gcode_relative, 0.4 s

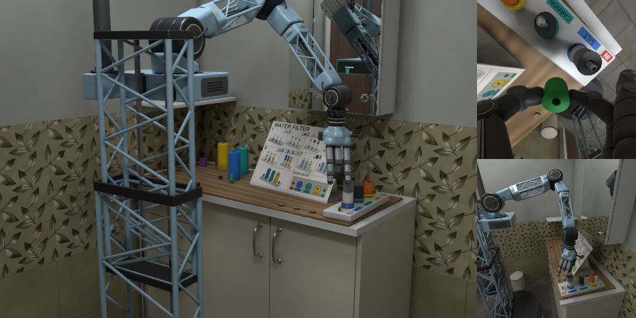R 537 -333 1013, 0 0 -100, -83 -55 0, 30, tips 0 -28 157, 30 103 174, 0 25 159, -30 96 176. Base. Camera -1349 -1188 1493, 81 55 -20, 56 -83 0

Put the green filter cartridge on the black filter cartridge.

G91 G1 X30.4 Y-30.5 Z28.9 A0.0 B0.0 C25.5 S15.3
